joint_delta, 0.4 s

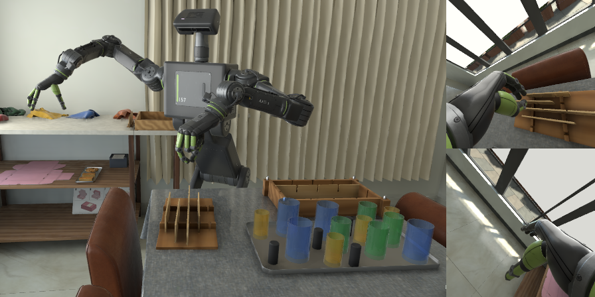R joints 31 119 -37 119 77 -55 63, 355 -525 1007, 0 0 -100, 78 -63 0, 96, tips 15 -12 123, 21 106 124, 4 106 125, -13 107 122, -28 104 102. L joints 68 52 -58 94 77 -62 0, 567 224 946, 7 -5 -100, -81 59 -9, 5, tips 15 -38 123, 24 -60 125, 6 -57 125, -10 -40 65, -21 -39 59. Torso joints 375. Base. Camera 1454 669 1219, -91 -35 -24, -37 93 4

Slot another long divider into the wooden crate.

Rt500500500 L387472534372691565096501t500503502i500500501m500498501r500500501l500500501 B500500500
